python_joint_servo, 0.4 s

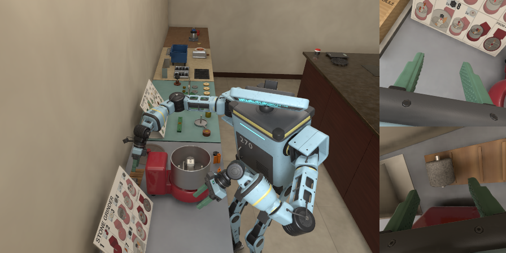R joints 100 55 -95 78 -90 56 61, 611 -375 118, 37 18 -91, -55 -75 -37, 73. L joints 81 37 -52 116 -131 85 40, 553 130 284, 66 -28 -70, -39 -92 0, 54. Torso joints 483. Base. Camera 1063 770 1197, -48 -68 -56, -82 57 2
right.servo_j([1.749, 0.959, -1.662, 1.368, -1.565, 0.973, 1.071])
right.gripper.move(0.073)
left.servo_j([1.417, 0.644, -0.900, 2.020, -2.281, 1.478, 0.702])
left.gripper.move(0.054)
torso.move(0.483)
base.move(0.000, 0.000, 0.000)

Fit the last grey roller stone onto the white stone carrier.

right.servo_j([1.668, 0.810, -1.636, 1.077, -1.502, 0.931, 0.928])
left.servo_j([1.417, 0.645, -0.900, 2.021, -2.281, 1.479, 0.702])
